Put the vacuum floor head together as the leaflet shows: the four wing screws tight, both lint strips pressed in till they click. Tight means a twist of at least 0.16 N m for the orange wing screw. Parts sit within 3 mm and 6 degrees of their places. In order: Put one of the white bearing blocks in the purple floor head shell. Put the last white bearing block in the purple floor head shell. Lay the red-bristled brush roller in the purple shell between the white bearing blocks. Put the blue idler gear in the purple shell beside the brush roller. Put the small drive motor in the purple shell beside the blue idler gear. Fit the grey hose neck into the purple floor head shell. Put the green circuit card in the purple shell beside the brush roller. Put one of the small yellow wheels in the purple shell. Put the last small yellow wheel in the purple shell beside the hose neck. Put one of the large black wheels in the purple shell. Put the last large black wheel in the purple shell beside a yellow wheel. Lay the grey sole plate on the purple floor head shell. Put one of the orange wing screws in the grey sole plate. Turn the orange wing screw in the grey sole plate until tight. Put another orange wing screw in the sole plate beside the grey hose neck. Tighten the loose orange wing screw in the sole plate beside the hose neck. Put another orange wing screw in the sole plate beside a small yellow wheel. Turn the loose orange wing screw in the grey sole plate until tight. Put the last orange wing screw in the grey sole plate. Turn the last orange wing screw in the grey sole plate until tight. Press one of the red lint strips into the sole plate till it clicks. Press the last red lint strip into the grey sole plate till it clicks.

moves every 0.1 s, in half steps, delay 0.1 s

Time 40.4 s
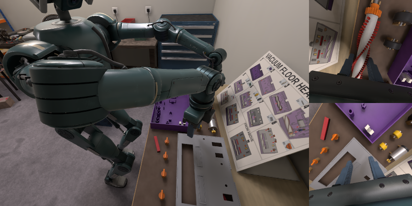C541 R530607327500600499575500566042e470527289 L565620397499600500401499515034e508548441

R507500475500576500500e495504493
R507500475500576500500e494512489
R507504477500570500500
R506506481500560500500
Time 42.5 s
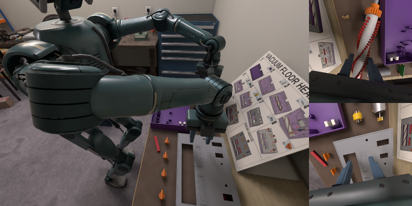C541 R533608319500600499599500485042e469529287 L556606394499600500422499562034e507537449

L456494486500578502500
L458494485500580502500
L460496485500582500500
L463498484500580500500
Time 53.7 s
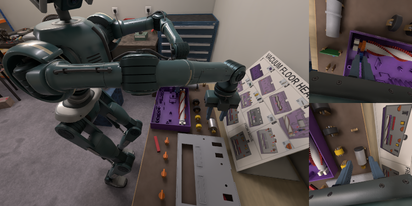C541 R557612348500600499599499484042e489540319 L526614404499600500486500401007e505544474

L500508500
L500508500
L500508500
L500510500
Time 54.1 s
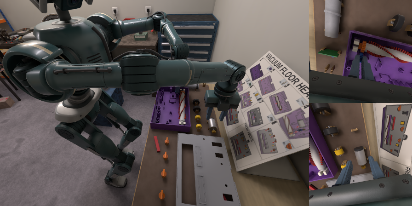C541 R557612348500600499599499484042e489540319 L526616404499600500486500401007e505545473

L500508500
hold
hold
L500500500500500500515
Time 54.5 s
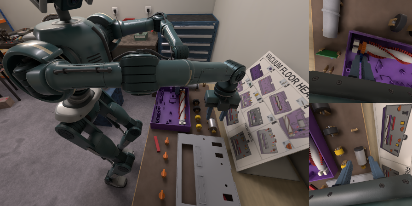C541 R557612348500600499599499484042e489540319 L526617404499600500486500401007e505545473

L500500500500500500507
hold
hold
hold
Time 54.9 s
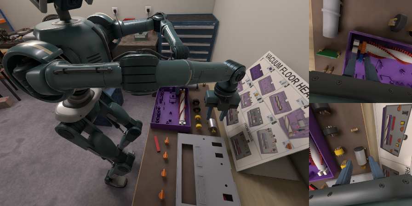C541 R557612348500600499599499484042e489540319 L526617404499600500486500401018e505545473

hold
hold
R500510500 L500494500
R502522502500498500500 L500488500
R502530502 L502480500e497480503
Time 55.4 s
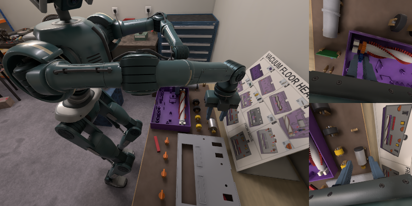C541 R557614348500600499599499484042e489541320 L526616404499600500486500401014e505545473

R502530502500498500500 L502472500e498478502
R500526500 L506472510
R500524500 L513476525500500500530
R500520500 L525474546
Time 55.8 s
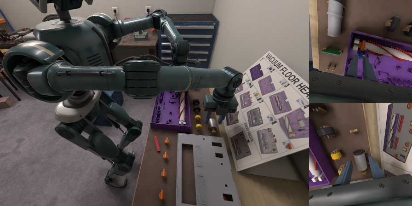C541 R557620348500600499599500486042e490544321 L527611406499600500486500401014e504541476

R500514500500500500482 L532466560
R500508500 L541458574
L547452584
L549452588
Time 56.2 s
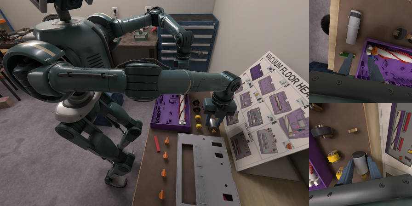C541 R557622348500600499599500486031e490546321 L533605417499600500486500401043e501539483

L549452588
L546454581
R500500500500500500494 L538460570
L529470553502502500500
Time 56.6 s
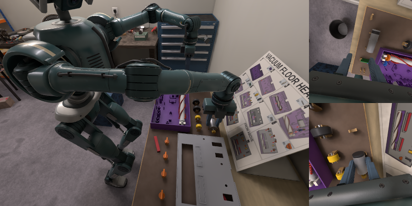C541 R557622348500600499599500486028e490546321 L544593437499600499486499401044e494537494

L521480537e492488507
L512488521
hold
hold
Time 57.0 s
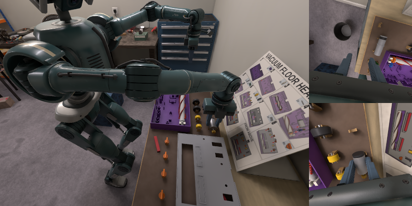C541 R557622348500600499599499486028e490546321 L547589444498600500485499401044e493535495

hold
R500484500
R500466500
R500442500 L500500500
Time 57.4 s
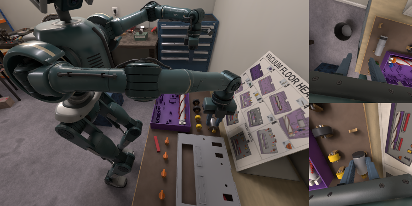C541 R557619348500600499599499486028e490544320 L547590444498600500485500401044e493535494

R498434502500498500500
R494448507500486500500
R489472514500472500500
R483486523500456500500
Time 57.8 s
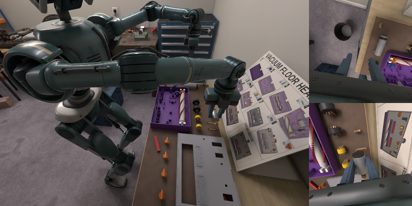C541 R556609349501600499600499496028e489538319 L547590444498600500485500401044e493535494

R475488529500442500500
R470490536500432500500e497482495
R467490538500424500500e497480497
R467492540500420500500 L500500500
